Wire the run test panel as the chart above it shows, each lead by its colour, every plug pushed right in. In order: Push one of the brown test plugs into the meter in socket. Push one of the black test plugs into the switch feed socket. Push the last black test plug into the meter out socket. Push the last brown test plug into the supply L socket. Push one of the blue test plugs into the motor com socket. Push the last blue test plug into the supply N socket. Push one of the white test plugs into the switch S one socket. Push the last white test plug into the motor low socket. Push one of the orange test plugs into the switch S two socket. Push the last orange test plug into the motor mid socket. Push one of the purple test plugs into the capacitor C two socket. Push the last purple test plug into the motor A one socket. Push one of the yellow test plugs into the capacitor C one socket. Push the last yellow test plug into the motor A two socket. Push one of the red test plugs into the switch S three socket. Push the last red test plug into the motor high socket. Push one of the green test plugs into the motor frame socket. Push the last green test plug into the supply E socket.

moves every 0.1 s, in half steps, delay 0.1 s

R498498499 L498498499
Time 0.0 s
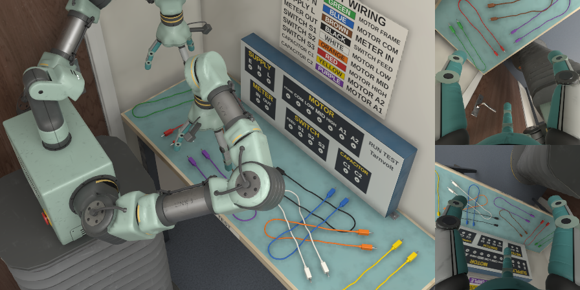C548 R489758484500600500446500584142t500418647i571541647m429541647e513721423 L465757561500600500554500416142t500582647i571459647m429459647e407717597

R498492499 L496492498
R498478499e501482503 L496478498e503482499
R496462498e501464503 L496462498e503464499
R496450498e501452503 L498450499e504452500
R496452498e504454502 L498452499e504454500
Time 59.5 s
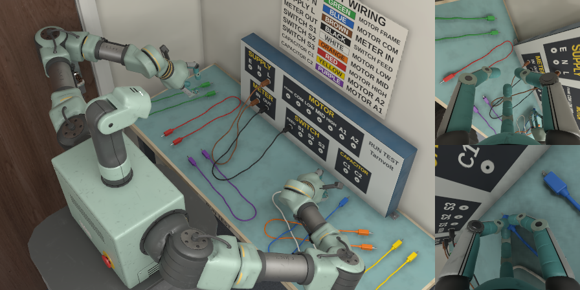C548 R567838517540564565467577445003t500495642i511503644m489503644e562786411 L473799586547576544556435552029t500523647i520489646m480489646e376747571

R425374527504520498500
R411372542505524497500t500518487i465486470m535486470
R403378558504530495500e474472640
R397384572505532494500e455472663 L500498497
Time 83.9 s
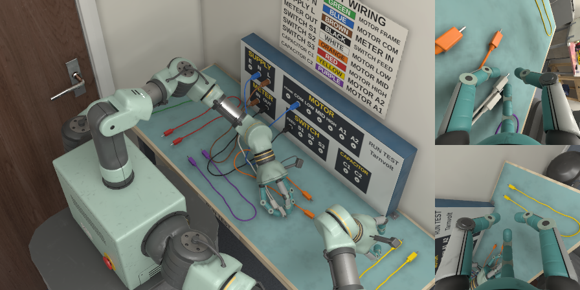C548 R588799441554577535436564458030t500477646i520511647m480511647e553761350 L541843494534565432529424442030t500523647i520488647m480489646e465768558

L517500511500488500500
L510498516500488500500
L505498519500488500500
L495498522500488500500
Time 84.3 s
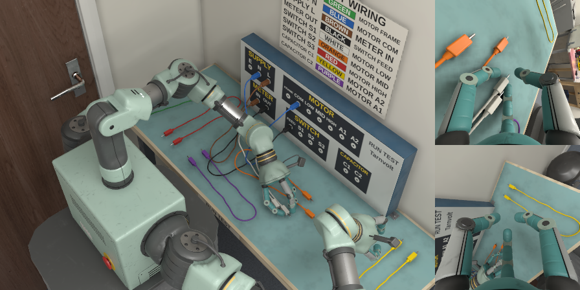C548 R588799441554577535436564458030t500477646i520511647m480511647e553761350 L543843496538565434532424444029t500523647i519489647m480489646e465768558

L491498521500490500500
L490498515
L493498509501496498500m500499500
hold
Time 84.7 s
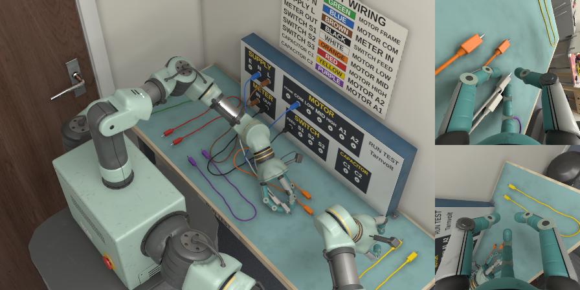C548 R588798441554577535436564458030t500477646i520511647m480511647e553761350 L543843499541565436535424446029t500523647i520489647m480489646e463767559

Li501498500m500499501
hold
hold
L493498505500502500500m499498500
L488500508497504500500m499498500
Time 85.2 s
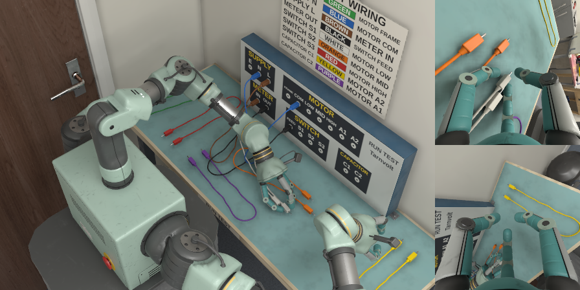C548 R588799441554577535436564458030t500477646i520511647m480511647e553761350 L543843499542565436535424445029t500523647i520489646m481489647e463767560

L490502510
L491504505t500496500i497501500m504501500
L493506502t500495500i491504500m506503500
Lt500495500m504501500
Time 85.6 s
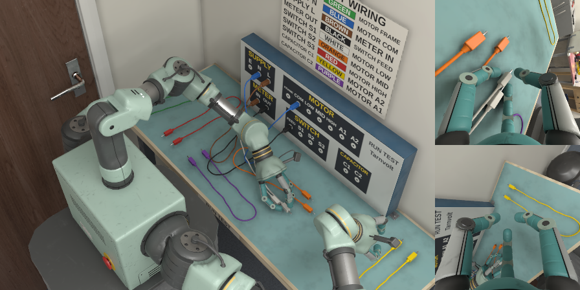C548 R588798441554577535436564458030t500477646i520511647m480511647e553761350 L541844500540564435534423446023t500520647i518491646m482492646e461769560

L497504500t500495500i496501500m505501500
Lt500495500i497500500m504500500
Lt500498499i496500499m504500499
Lt500490494i485507492m515506492
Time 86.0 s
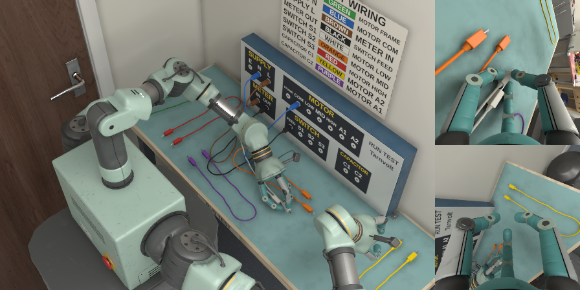C548 R588798441554577535436564458030t500477646i520511647m480511647e553761350 L541844500540564435534423446013t500514646i513495646m486494646e461769560

L497500500t500483489i476512483m523511484
Lt500476484i467517472m532516473
Lt500480486i466516469m534515470
Lt500482487i466515470m534514471
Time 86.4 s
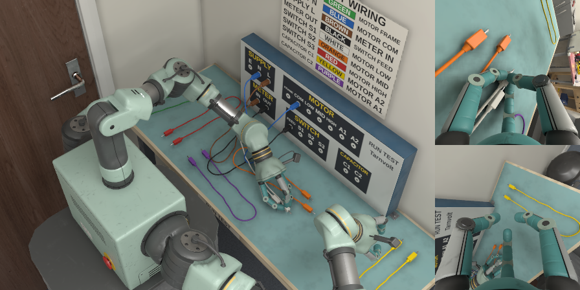C548 R588799441554577535436564458030t500477646i520511647m480511647e552761350 L541845500540564435534423446003t500506641i510498644m488498644e461769560

Lt500483488
hold
hold
hold
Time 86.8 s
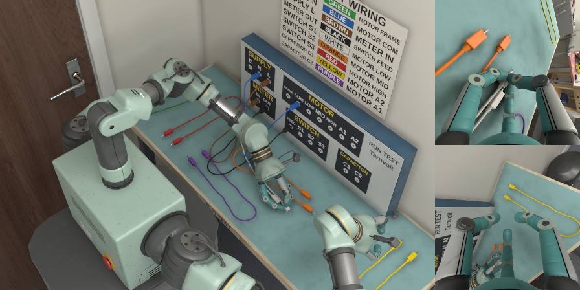C548 R588798441554577535436564458030t500477646i520511647m480511647e552761350 L541845500540564435534423446003t500506641i510498644m488498644e461769560

hold
hold
Lt500484489i466514470m535513471
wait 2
L495472503
L494448508498496499500
L489426520491478493500
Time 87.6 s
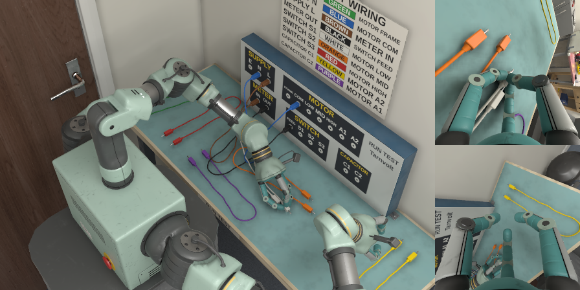C548 R588799441554577535436564458030t500477646i520511647m480511647e553761350 L541843501540564435534423446003t500506641i510498644m488498644e461767561

L482422532483458486500
L478430544476440479500t500484490i465513470m536512471
L475442554474432475500
L477456558478426473500
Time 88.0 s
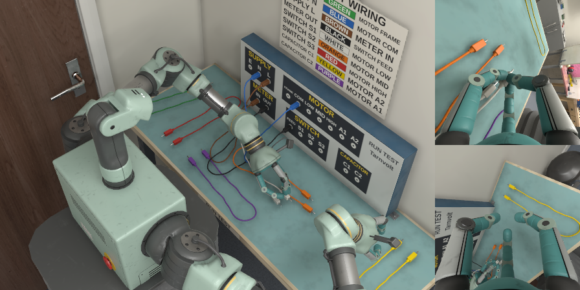C548 R588798441554577535436564458030t500477646i520511647m480511647e552761350 L540832506559555441539417461003t500505641i510498644m488497644e448764569

L477468561483424474500e423532526
L480476561487422477500t500486490i465514469m536512469e445534515
L483482563492420481500
L486488566496418489500
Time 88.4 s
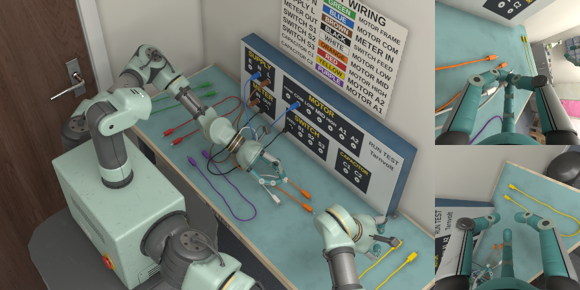C548 R588798441554577535436564458030t500477646i520511647m480511647e552761350 L538827516585541466538409485002t500505641i510497644m488497644e438768572

L489492565500418497500
L491496567501418506500
L496498566500420513500t500487491i464514468m537512469
L502502568499420520500
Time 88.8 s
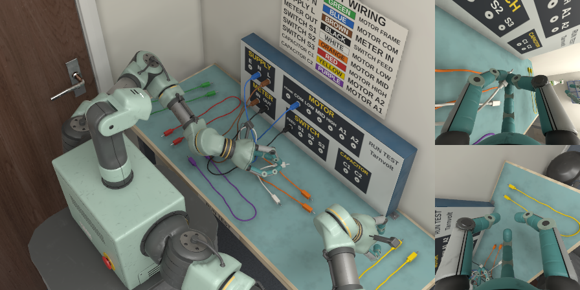C548 R588798441554577535436564458030t500477646i520511647m480511647e552761350 L537826527592539505539408504002t500505641i510497644m488497644e440773570

L508506570496422525500
L520510575492424527500e575510463
L533514577489428527500t500487492m537512468
L547514576489446520500
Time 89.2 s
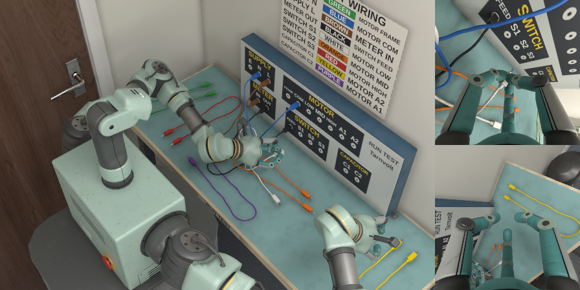C548 R588798441554577535436564458030t500477646i520511647m480511647e553761350 L538828540577551539545414524002t500505641i510497644m488497644e449776566

L552510569493468512500
L540506549t500488492i464513467m538512467
L523502529
hold
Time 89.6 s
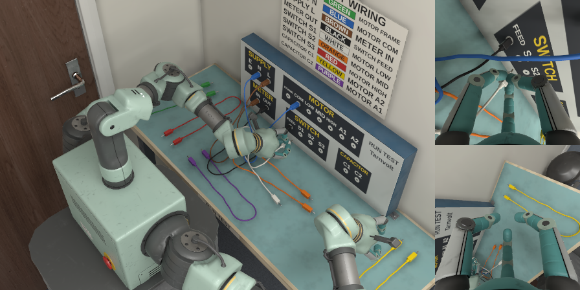C548 R588799441554577535436564458030t500477646i520511647m480511647e553761350 L545830550564558550545418536002t500505641i510497644m488497644e455775563

hold
hold
hold
L510498510502498497500t500489493i463513466m538512466
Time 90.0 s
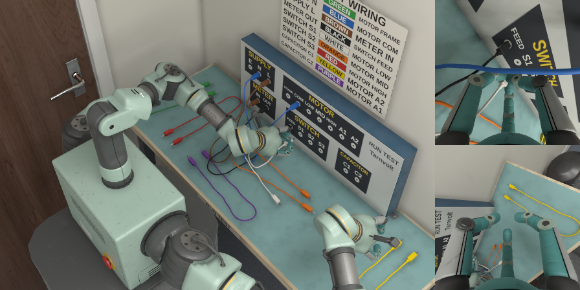C548 R588798441554577535436564458030t500477646i520511647m480511647e552761350 L546830551564558550545418536002t500505641i510497644m488497644e455775563

L519498518505498494500
L522498520
L519496518
L514496514
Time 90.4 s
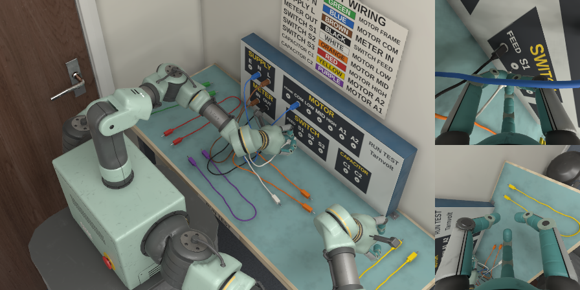C548 R588799441554577535436564458030t500477646i520511647m480511647e552761350 L550830554565555552543417535002t500505641i510497644m488497644e457775562

L511496511
L508496509
L505496507
L503496505t500490494m539511466
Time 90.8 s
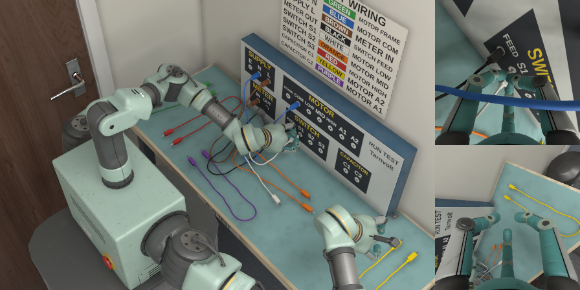C548 R588798441554577535436564458030t500477646i520511647m480511647e552761350 L551830555565555552543417534002t500505641i510497644m488497644e457775561

hold
Li463513467m538511467
Li463512467
Lt500491494
hold
